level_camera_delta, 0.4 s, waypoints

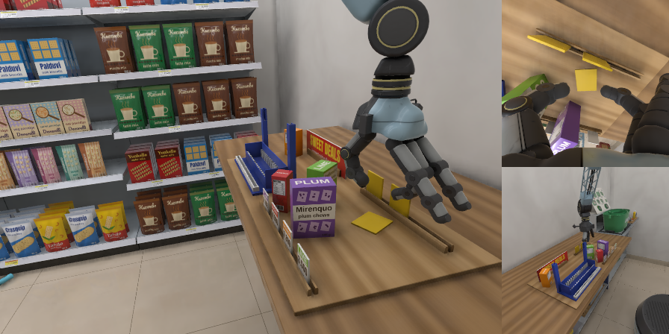R 229 249 491, -1 100 0, 52 1 -85, 52, tips 0 -39 161, 30 125 157, 0 36 163, -30 125 157. Camera 1126, -3 36 93, 100 7 0

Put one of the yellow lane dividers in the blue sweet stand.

R500565496500500499501t500500500i500500500m500501500r500500500
